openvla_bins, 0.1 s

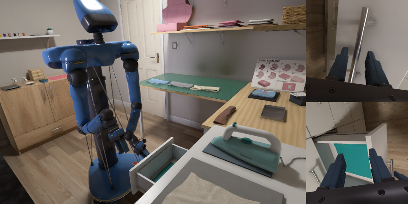R -163 274 1018, 45 89 -3, -61 33 72, 45. L -27 394 1252, 67 66 -34, 36 -69 -63, 34. Base. Camera 1380, -6 -93 -36

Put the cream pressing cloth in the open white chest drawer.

128 128 128 128 128 128 122 127 120 131 129 127 129 91 128 128 128
